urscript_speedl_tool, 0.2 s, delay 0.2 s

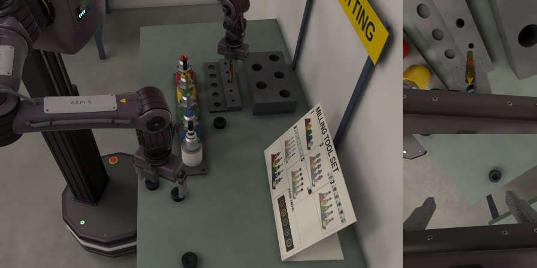R -110 863 537, -1 100 0, 90 1 -44, 110. L 113 1024 1167, 1 100 0, 90 0 -44, 11. Base. Camera 1174, -1 78 63, 100 1 0

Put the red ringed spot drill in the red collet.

speedl(in_tool([0.000, -0.002, -0.001, 0.00, 0.00, 0.00]), a=5) # right
rq_move(0) # right
speedl(in_tool([-0.027, -0.129, -0.086, 0.00, 0.00, 1.23]), a=5) # left
rq_move(254) # left
set_base([0.000, 0.000, 0.00])
